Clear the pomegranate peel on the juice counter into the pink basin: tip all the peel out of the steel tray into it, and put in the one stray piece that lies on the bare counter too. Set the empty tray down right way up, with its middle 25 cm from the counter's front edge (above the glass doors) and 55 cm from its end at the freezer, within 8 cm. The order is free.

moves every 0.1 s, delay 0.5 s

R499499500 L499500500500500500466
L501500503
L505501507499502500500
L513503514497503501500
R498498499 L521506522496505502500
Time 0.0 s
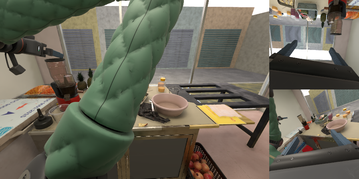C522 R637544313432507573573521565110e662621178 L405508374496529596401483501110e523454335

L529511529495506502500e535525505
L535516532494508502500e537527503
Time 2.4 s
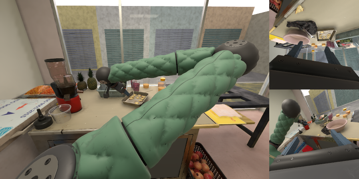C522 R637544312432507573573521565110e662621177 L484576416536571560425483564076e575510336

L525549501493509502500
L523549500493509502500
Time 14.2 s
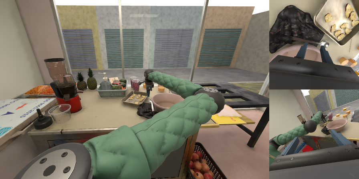C523 R636544312432507573573521565110e661621177 L528609482500597525500475597044e577555351

L463531508502508512500e489541508
L474529507502507510500e491538504
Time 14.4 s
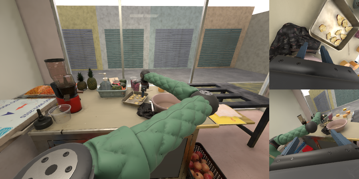C523 R637544312432507573573521565110e662621177 L513611484489596527513474596044e574562356

L484524505502506508500e494531501
L492517503501504506500
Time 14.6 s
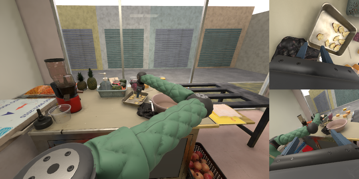C523 R637544312432507573573521565110e661622177 L504615485484594529520475595044e572565358

L497508501
hold
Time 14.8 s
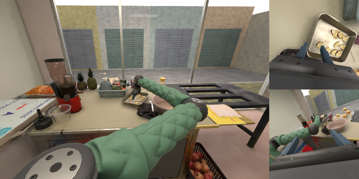C523 R637544312432507573573521565110e661621177 L495621487476592532529475593044e570572360

hold
hold
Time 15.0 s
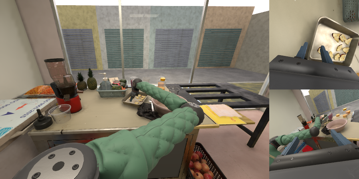C523 R637544312432507573573521565110e661621176 L490627489472590534535477591044e568579361

hold
hold
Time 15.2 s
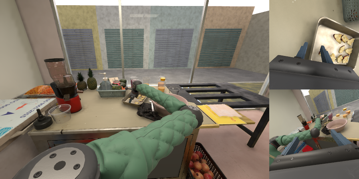C523 R637544312432507573573521565110e661621177 L489631489470589535538478590044e568583361

L501498498
hold
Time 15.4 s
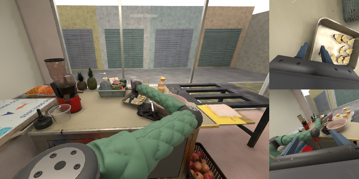C523 R636544312432507573573521565110e662621177 L489631489469589535538477590044e568584361

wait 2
L498503502
L497508505
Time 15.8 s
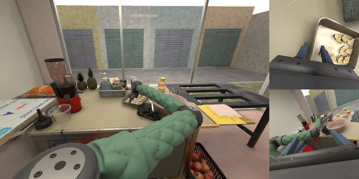C523 R637544312432507573573521565110e662621177 L489631489470589535538477590044e568584361

L495515508500501500500
L493520510500501500486
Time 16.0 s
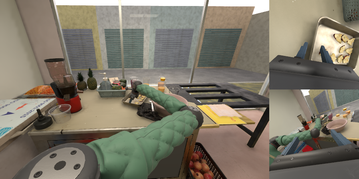C523 R637544312432507573573521565110e661621177 L490630489470589535538477590044e568584361

L492522510
L492520509
L494514506
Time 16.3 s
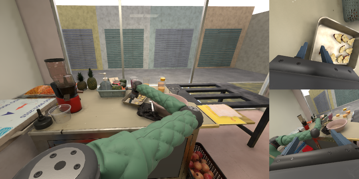C523 R637544312432507573573521565110e661621177 L490631490470589535538477590044e568584361

L496510503
L497504501
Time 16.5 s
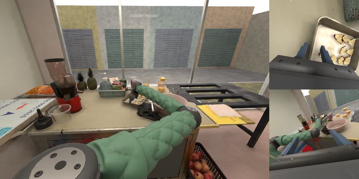C523 R637544312432507573573521565110e662621177 L488635492470589535538478590044e565587363

hold
hold
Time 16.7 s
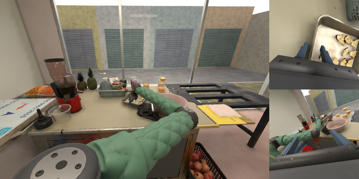C523 R637544312432507573573521565110e662621177 L487639493470589535538478590034e564589364

L499498499500500500470
hold
